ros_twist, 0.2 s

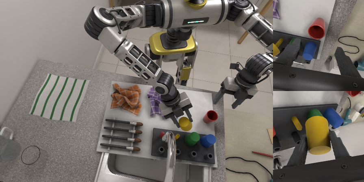R 518 -133 321, 48 43 -76, -18 90 40, 45. L 471 55 339, 23 -18 -96, 34 94 -10, 73. Base. Camera 702 -379 1011, -45 10 -89, 16 99 3

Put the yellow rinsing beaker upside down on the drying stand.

right_twist: {linear: {x: 0.043, y: -0.023, z: -0.020}, angular: {x: -0.59, y: -0.01, z: 0.13}}
right_gripper: {position: 0.042}
left_twist: {linear: {x: 0.005, y: 0.012, z: -0.006}, angular: {x: 0.33, y: -0.05, z: -0.03}}
left_gripper: {position: 0.073}
cmd_vel: {linear: {x: 0.000, y: 0.000}, angular: {z: 0.00}}
